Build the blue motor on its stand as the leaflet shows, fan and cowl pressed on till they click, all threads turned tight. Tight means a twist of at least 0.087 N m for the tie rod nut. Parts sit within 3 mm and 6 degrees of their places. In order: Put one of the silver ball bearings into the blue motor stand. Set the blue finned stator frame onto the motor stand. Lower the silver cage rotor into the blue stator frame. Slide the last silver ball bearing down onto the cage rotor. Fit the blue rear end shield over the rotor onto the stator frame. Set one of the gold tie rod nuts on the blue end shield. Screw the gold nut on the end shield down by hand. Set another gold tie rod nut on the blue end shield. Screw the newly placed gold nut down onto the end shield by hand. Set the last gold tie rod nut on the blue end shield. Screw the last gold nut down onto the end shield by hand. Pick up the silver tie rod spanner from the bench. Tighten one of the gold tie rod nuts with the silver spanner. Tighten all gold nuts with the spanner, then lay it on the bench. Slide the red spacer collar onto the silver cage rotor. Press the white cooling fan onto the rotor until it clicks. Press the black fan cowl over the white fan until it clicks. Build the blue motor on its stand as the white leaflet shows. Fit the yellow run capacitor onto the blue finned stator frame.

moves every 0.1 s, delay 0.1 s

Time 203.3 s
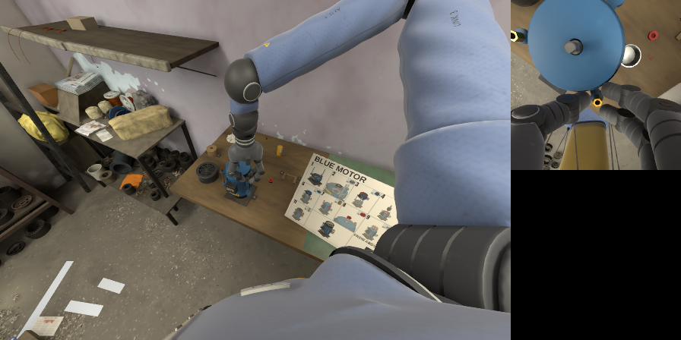C549 R491637352500600500598500518011t500482676i515516678m485515678e586509378 E480549

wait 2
R495499495
R491498492500501500500
R493498493
hold
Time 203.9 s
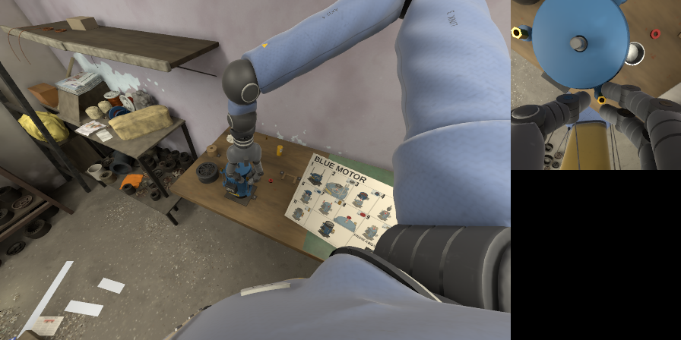C549 R489637351500600500599500517013t500482676i515519679m485515678e583509379 E480549

R501499495i500496499
R503499494i500495499
R503499493i500494499
R502499492
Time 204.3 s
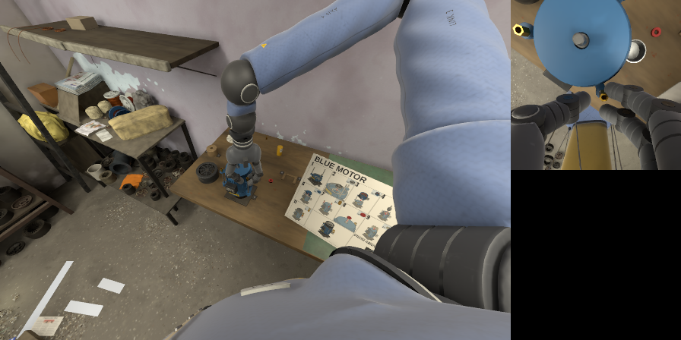C549 R490637349500600500599500517013t500482676i515520679m485515678e584509379 E480549

R500499492i500493498
R498499492i500492497e498499499
R496499492i500491497
R495499493
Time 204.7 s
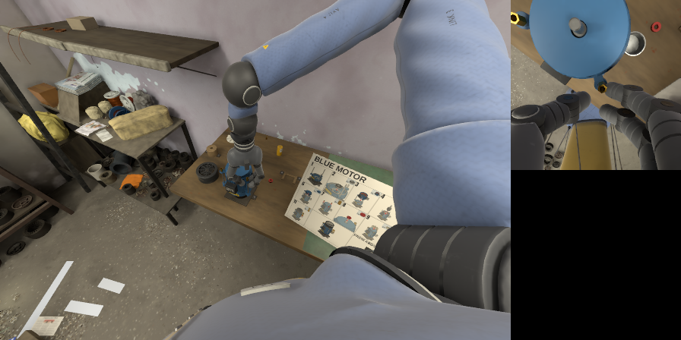C549 R490637347500600500599500517013t500482676i515520679m485515678e582508379 E480549

R494499495i500489497
R494499496i500489496
R496499493i500488496
R500499491500499500500i500486495
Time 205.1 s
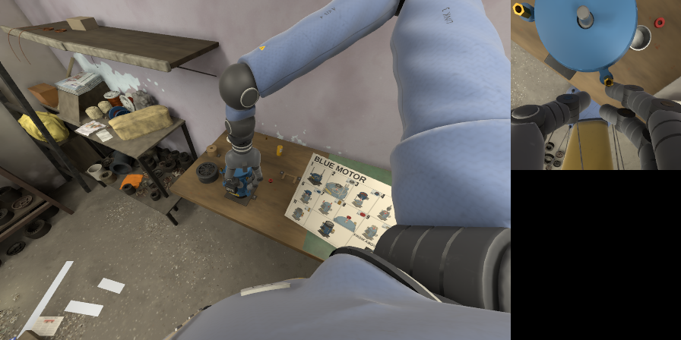C549 R489637345500600500599500516013t500482676i515520679m485515678e580508380 E480549

R510498499
R517498511i500502501
R507498519i500507502
R492499521i500508503e502502500
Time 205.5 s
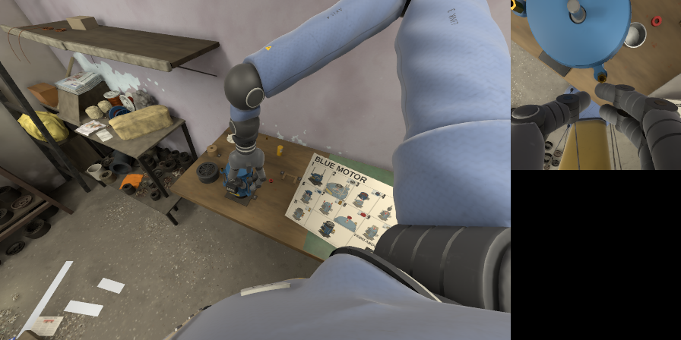C549 R493637347500600500599500517008t500482676i515510676m485515678e587509378 E480549

R485499510i500506502
R487499498i500502501
R494499494
hold
